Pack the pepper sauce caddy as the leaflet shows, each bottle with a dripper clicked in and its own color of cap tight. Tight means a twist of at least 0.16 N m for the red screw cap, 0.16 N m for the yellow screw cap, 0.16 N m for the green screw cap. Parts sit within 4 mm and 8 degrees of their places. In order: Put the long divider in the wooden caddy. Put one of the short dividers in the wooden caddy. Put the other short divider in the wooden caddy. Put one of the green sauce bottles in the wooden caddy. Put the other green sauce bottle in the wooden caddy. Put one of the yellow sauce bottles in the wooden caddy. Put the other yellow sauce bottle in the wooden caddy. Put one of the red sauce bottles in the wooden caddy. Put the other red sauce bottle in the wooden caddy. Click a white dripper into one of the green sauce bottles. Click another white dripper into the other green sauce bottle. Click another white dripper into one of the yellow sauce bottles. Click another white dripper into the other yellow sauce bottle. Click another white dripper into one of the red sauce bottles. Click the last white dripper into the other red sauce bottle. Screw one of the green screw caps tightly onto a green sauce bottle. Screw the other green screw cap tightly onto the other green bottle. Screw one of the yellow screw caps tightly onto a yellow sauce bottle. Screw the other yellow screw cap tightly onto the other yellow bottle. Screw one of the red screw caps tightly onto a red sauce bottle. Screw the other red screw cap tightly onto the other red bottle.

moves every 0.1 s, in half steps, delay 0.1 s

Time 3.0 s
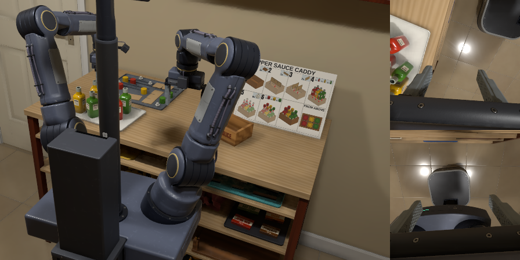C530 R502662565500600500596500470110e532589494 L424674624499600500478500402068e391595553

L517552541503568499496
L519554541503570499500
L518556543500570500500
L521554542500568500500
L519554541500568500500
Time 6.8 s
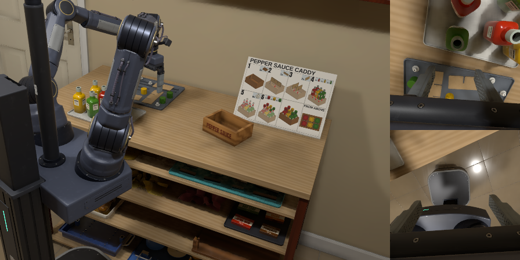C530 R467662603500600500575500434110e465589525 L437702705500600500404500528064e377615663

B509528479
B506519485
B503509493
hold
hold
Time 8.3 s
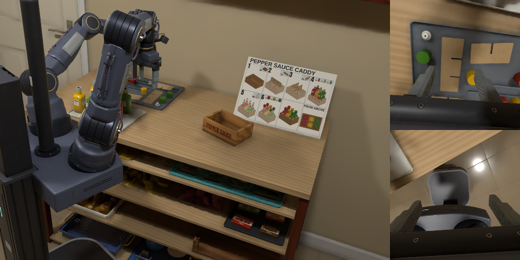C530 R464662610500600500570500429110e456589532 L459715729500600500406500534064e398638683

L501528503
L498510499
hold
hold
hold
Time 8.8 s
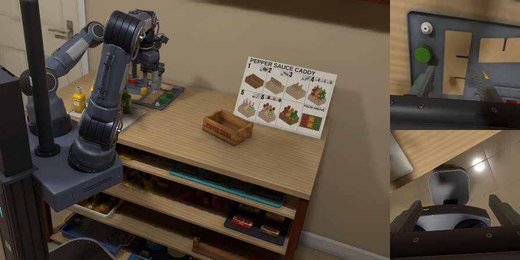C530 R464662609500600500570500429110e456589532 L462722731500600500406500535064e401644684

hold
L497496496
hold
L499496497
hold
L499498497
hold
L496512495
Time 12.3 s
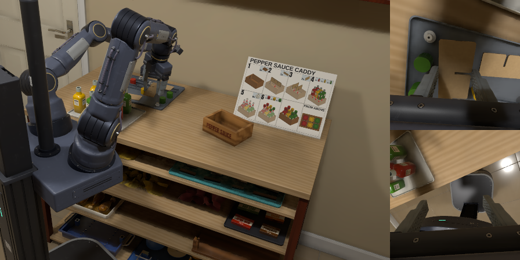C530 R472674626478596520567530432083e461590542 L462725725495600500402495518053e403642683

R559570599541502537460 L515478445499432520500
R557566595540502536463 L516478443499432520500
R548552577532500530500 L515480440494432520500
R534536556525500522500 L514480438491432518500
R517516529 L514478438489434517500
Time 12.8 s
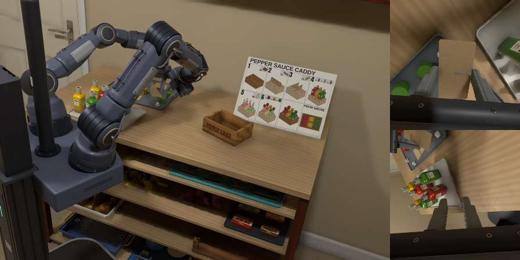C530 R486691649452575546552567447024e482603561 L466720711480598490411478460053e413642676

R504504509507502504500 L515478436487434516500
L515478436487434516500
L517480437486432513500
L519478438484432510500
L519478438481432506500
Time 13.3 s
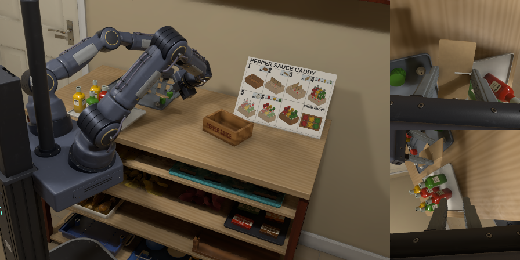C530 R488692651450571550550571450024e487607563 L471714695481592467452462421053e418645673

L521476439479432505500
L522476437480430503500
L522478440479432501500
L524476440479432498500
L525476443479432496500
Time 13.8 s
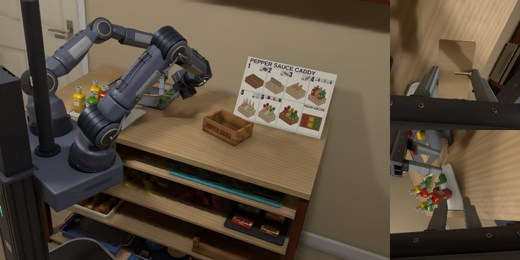C530 R488692651450571550550571450024e487607563 L477709680505584446505446416053e410636675

L524476445481432493500
L524476445482432491500
L521478450483436489500
L518482462487448491500
L512486472489462494500
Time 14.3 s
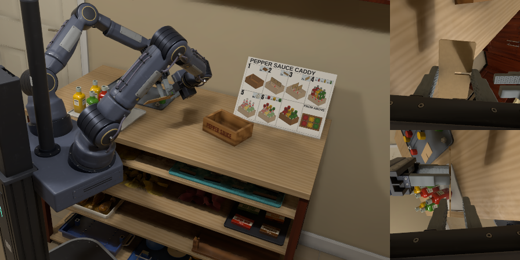C530 R488692651450571550550571450024e487607563 L484703666542573447544432441053e396623675

L506492485495480497500
L501496494
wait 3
R496498498
hold
hold
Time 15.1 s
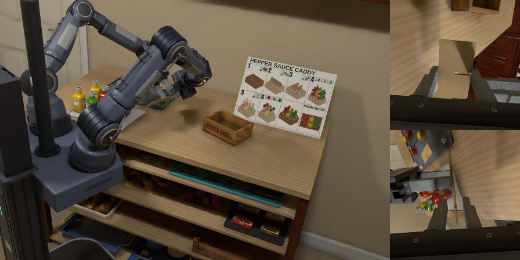C530 R487692651450571550550571450024e487607563 L485702664550571450550429450053e392619674

hold
R486512509
R476526519
R468534526
R471534525
R475530523
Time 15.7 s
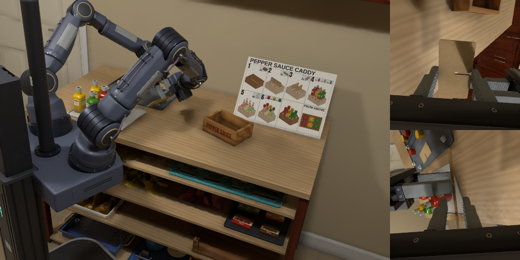C530 R483697655450571550550571450024e487609567 L485702664550571450550429449053e392619674

R480526517
R488514510
R495504502
hold
R499498497500500500476
hold
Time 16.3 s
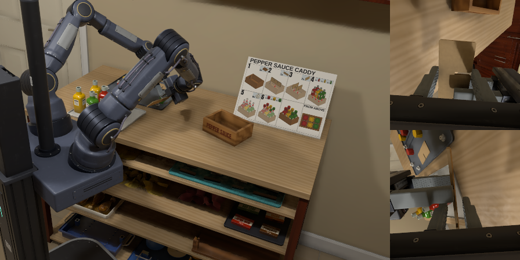C530 R480702659450571550550571450024e488612571 L485702664550571450550429449053e392619674

hold
hold
hold
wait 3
L498498499500498500513
hold
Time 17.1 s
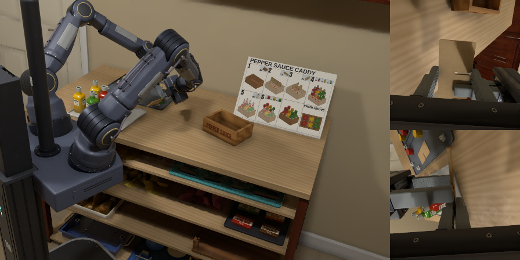C530 R480702659450571550550571450003e488612571 L485702664550571450550429450053e392619674

hold
hold
hold
hold
L494490503
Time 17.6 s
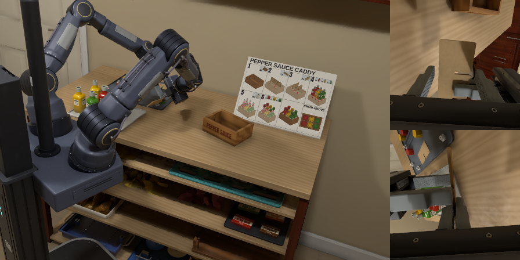C530 R480702659450571550550571450003e488612571 L485702664550571450550429450066e391619674

L483474516
L474462525
L470460527
R503500499497492496500 L461468523503500504500
R513502500494478490500 L444478521509502509500
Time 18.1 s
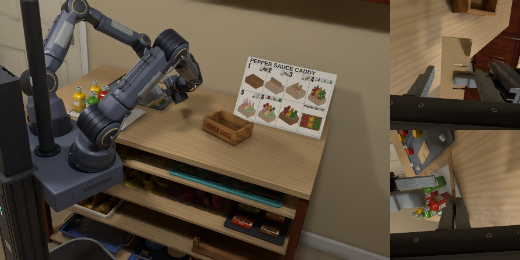C530 R480702659450571550550571450003e488612571 L480695669550571450550429450066e387616673

R528502503490462484500 L415484525515500515500
R538502504486448479500 L387486531521500520500
R547504504486440475500 L366484536524500524500
R551504506488436471500 L358482534525500526500
R555504506492434469500 L357480532525500526500
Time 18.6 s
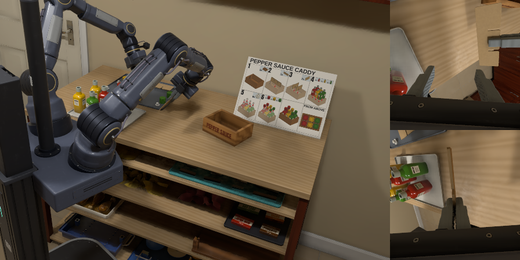C530 R489703660449583521578556470003e488619582 L454691677538585463560447440066e374604665

R554502508494434468500 L356478529526500527500
R556502509497434467500 L356478526526500527500
R558502510503436468500 L355478523526502527500
R559502513507436470500 L355478519525502529500
R561502514509436469500 L356478517527500530500
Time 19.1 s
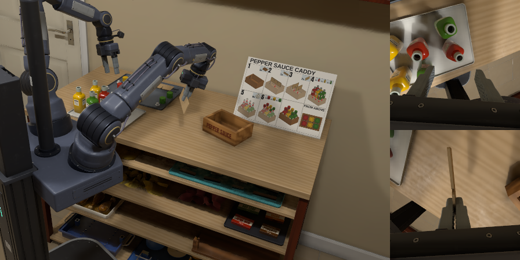C530 R504704663470595495593530521003e485631597 L417686684517597484569477431066e356594648

R558502514513436471500 L376480512523500525500
R557500516517436473500 L403484508519500519500
R553500516516444477500 L436488505513500514500
R541498512514456482500 L470494502
R526498507508472489500
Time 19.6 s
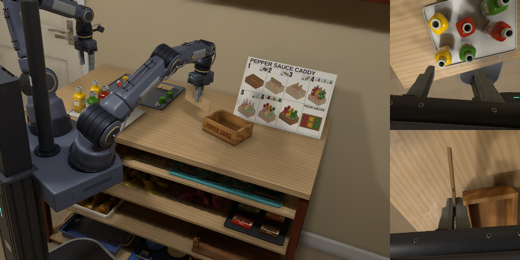C530 R518704667496600497573505568003e483635601 L392682687501600501571500429066e343591634

R512498502505486494500
hold
hold
hold
hold
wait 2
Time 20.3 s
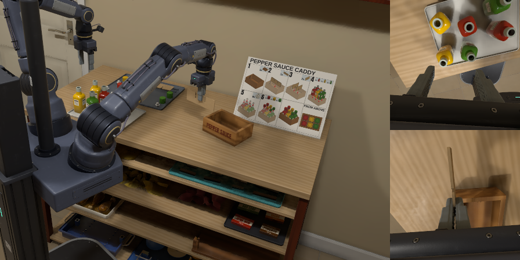C530 R521704668500600500566500575003e484633600 L392682687500600500571500429066e343591634

R500500496
hold
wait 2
B500499500
B503492500
R499498497 B509480500
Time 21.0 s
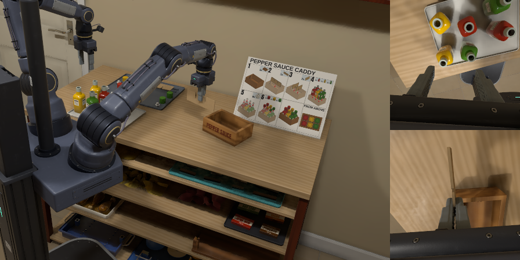C530 R521704668500600500566500575003e484633600 L392682687500600500571500429066e343591634

L505498494 B516466500
B521454499
B523448499
B524446499
B522450499
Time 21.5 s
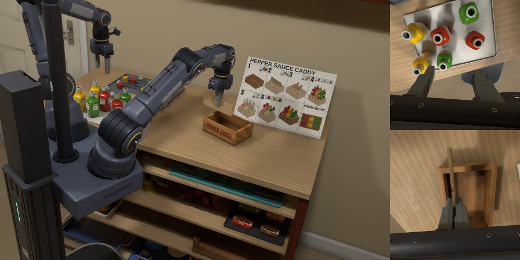C530 R543705659500600500566500575003e502634592 L414682679500600500571500429066e362591627

B517460499
B512472500
B506486500
hold
hold
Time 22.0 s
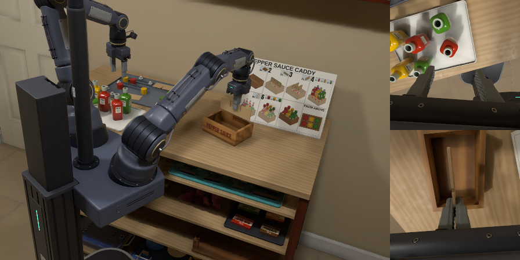C530 R559705652499600500567500575003e520633585 L430682672500600501571501429066e380591619

hold
hold
hold
hold
hold
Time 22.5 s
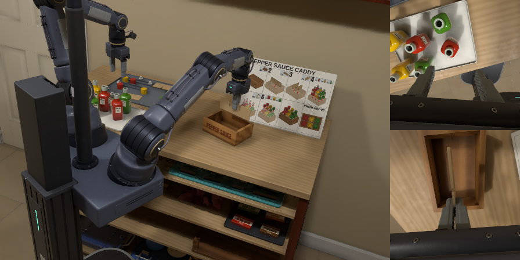C530 R558705653500600500567500575003e520633585 L429682673500600500571500429066e380591620

R502498496
R505498496
hold
R500500496
hold
hold
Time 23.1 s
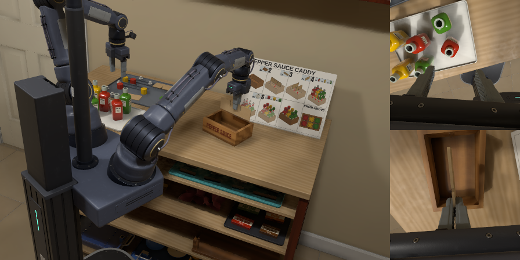C530 R559705653500600500566500575003e521633585 L429682673500600500571500429066e380591620

R492508507502500501500
R482520518504500505500
R475530521505500507500
R479530518506500505500
R486528510
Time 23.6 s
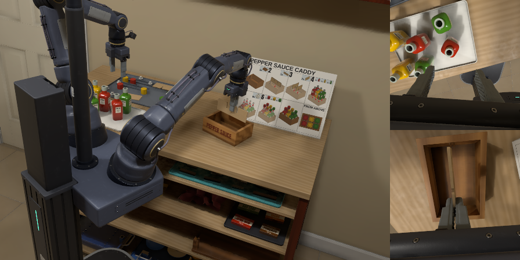C530 R555709656497600502567501575003e521636586 L429682673500600500571500429066e380591620

R492524503
R498514499
hold
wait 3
R499502497
R499506497501502503500
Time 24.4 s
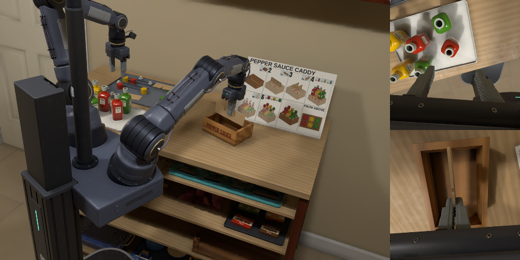C530 R554714657496600504566500575003e521638587 L429682673500600500571500429066e380591620

R499510497
R501508498
R499506497
R499506497
R499506497
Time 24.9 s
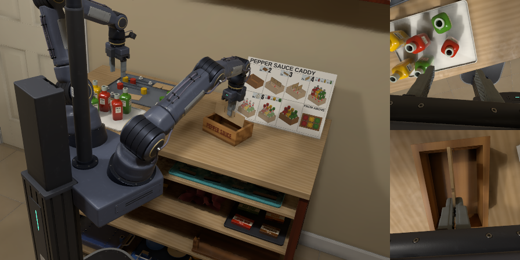C530 R554715658495600504567500574003e521639587 L429682673500600501571500429066e380591620

hold
hold
R497500496
R497498496
R497498494
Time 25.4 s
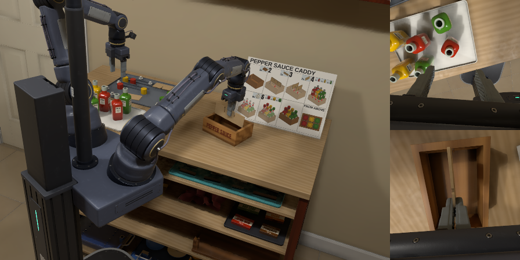C530 R553715658495600504567501574003e521639588 L429682673500600500571500429066e380591620

R498498495
R500500496
R501500498
R503500499
R502500501
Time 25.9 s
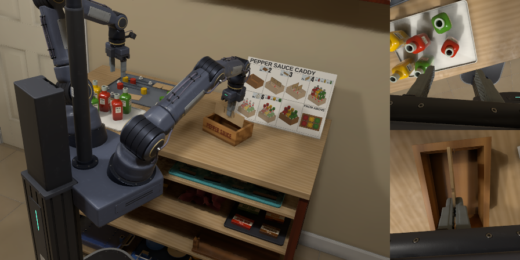C530 R553715657495600504567501574003e521638587 L429682673500600500571500429066e380591620

R504502502
hold
hold
R502502496
R500504496
R498504495
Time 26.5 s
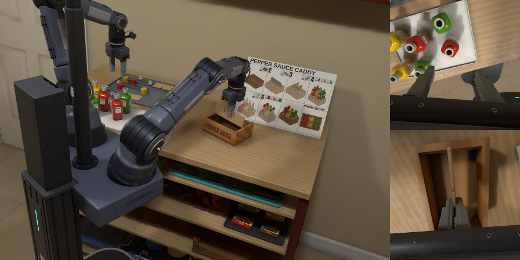C530 R554716658495600503567501574003e521640588 L429682673500600500571500429066e380591620

hold
hold
hold
R501498498
R501496498
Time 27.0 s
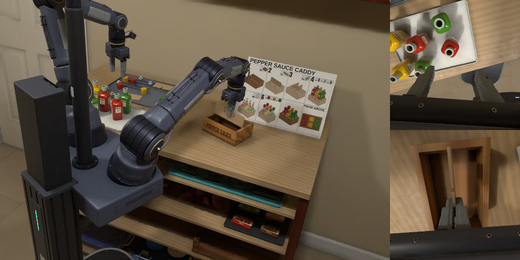C530 R554716658496600504567500574003e521639588 L429682673500600500571500429066e380591620

hold
hold
R499498497
R497500496
hold
R496498495
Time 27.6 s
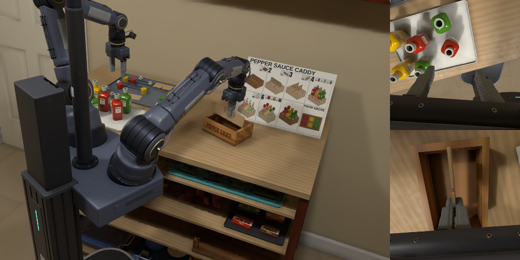C530 R554716658495600504567501574003e521639588 L429682673500600500571500429066e380591620

R497498494
R495498493
R497500494
R499502497
hold
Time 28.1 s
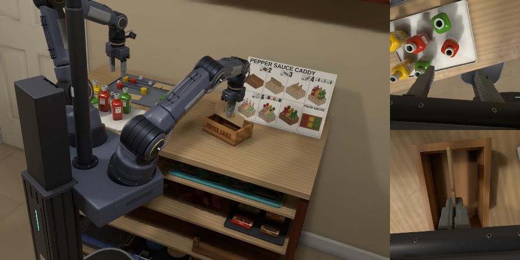C530 R553716657495600504567500575003e521638587 L429682673500600500571500429066e380591620

R500502500
hold
hold
R501498498
hold
hold
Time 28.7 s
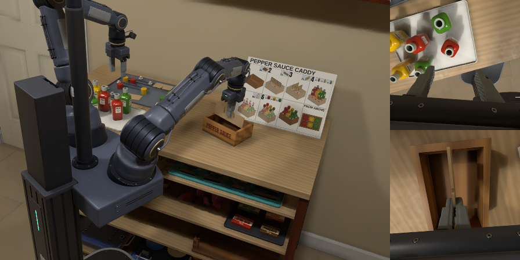C530 R553716658495600504567501574003e521639588 L429682673500600500571500429066e380591620

R502498496499500497500
hold
R500500496497500496500
R499502497496500495500
R498504499496500495500
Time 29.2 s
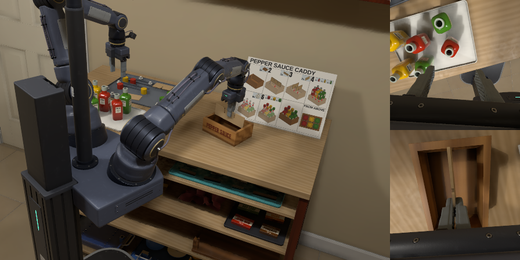C530 R554717658497600502567500574003e521639588 L429682673500600500571500429066e380591620

R498504499497500496500
hold
hold
hold
R498518499
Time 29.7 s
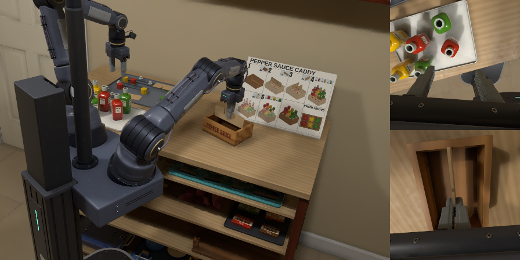C530 R554717658499600500567500574003e520640589 L429682673500600500571500429066e380591620

R498540499499498497500
R499550497
R499546497500500500500
R499536497
R499526497
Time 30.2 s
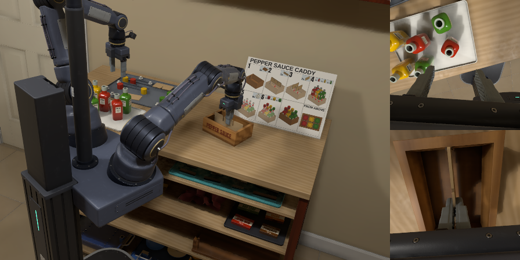C530 R553728658500600500567501574003e520644591 L429682673500600500571500429066e380591620

R499512497
hold
hold
R499500497500500500517
hold
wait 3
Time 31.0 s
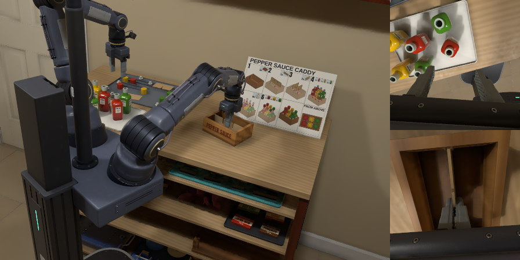C530 R553730658500600500567500574007e520646591 L429682673500600500571500429066e380591620

hold
R499498497
hold
hold
R499470497 L486502502500486500500
R499440493500502500500 L470506509500470500500
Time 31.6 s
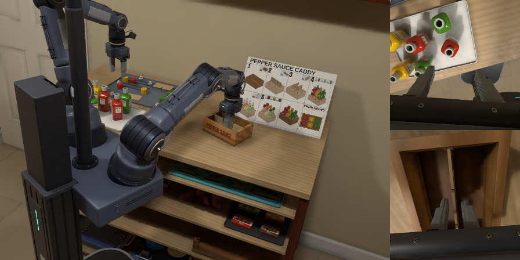C530 R553730658500600500567500574020e520646591 L429682673500600500571500429066e380591620

R500414470500512500500 L451510515500452500500
R501410442500524500500 L441512519500440500500
R502422409500538500500 L436512519500434500500
R502444384500548500500 L433512519500432500500
R502458370500556500500 L433514521500432500500
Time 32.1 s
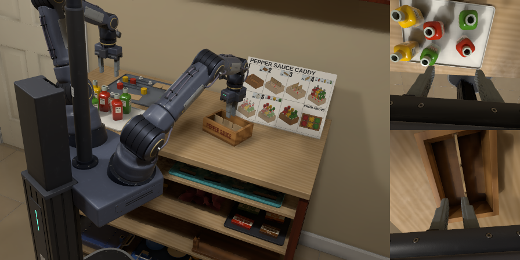C530 R554712648500600500578500563020e520628581 L417685677500600500594500465066e379591618

R499460368500558500500 L431514520502432501500
R495462371499556502500 L431514520502434501500
R495462371499556502500 L432512519502434501500
R492460372499556502500 L432514519501434498500
R490458368499558502500 L429514519501432498500
